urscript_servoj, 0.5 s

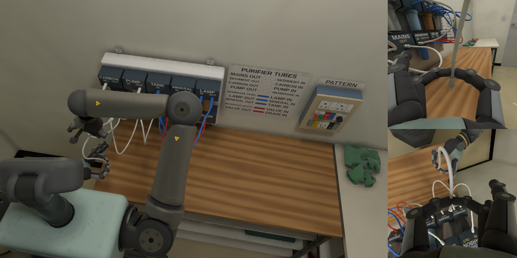R joints 128 10 -89 111 -71 26 120, 402 96 410, 14 23 -96, 17 95 25, 0, tips 0 -10 130, 23 77 146, 0 5 131, -23 77 146. L joints 51 66 -118 121 41 23 125, 402 83 184, 45 -89 8, -87 -46 -19, 2, tips 0 11 129, 23 -83 142, 0 -8 130, -23 -86 142. Torso joints 774. Base. Camera -130 -362 1329, 56 8 -83, 16 -99 2
servoj([2.2353, 0.1815, -1.5486, 1.9365, -1.2371, 0.4498, 2.1019]) # right
rq_move(255) # right
set_thumb([0.000, -0.010, 0.130]) # right
set_index([0.023, 0.077, 0.146]) # right
set_middle([0.000, 0.005, 0.131]) # right
set_ring([-0.023, 0.077, 0.146]) # right
servoj([0.8979, 1.1576, -2.0579, 2.1079, 0.7116, 0.4044, 2.1895]) # left
rq_move(251) # left
set_thumb([0.000, 0.011, 0.129]) # left
set_index([0.023, -0.083, 0.142]) # left
set_middle([0.000, -0.008, 0.130]) # left
set_ring([-0.023, -0.086, 0.142]) # left
set_torso([0.774])
set_base([0.000, 0.000, 0.0000])

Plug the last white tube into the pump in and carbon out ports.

servoj([2.2069, 0.2245, -1.5401, 1.9724, -1.2256, 0.4354, 2.1328]) # right
set_thumb([0.000, 0.002, 0.122]) # right
set_index([0.023, 0.077, 0.145]) # right
set_middle([0.000, -0.012, 0.119]) # right
servoj([0.9334, 1.1990, -2.0615, 2.1415, 0.6613, 0.3962, 2.1749]) # left
rq_move(255) # left
set_thumb([0.000, 0.002, 0.123]) # left
set_index([0.023, -0.078, 0.145]) # left
set_middle([0.000, 0.007, 0.121]) # left
set_ring([-0.023, -0.079, 0.145]) # left
